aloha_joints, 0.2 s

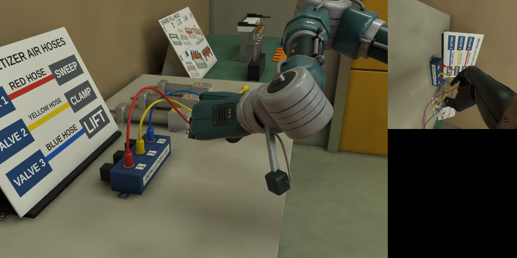R joints 109 37 -106 120 46 -115 51, 518 -199 1028, 4 -83 -56, 100 4 2, 19, tips 15 23 125, 15 70 126, 7 43 74, -10 40 66, -21 39 60. Torso joints 622. Base. Camera 484 448 1332, 10 -91 -41, -99 -11 -1
[1.895, 0.648, -1.850, 2.100, 0.808, -2.014, 0.884, 0.20, 0.015, 0.023, 0.125, 0.015, 0.070, 0.126, 0.007, 0.043, 0.074, -0.010, 0.040, 0.066, -0.021, 0.039, 0.060, 0.622, 0.000, 0.000, 0.000]

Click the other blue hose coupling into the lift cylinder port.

[1.895, 0.653, -1.851, 2.100, 0.806, -2.009, 0.881, 0.19, 0.015, 0.023, 0.125, 0.015, 0.071, 0.126, 0.006, 0.043, 0.074, -0.010, 0.040, 0.066, -0.021, 0.039, 0.060, 0.622, 0.003, -0.011, -0.005]
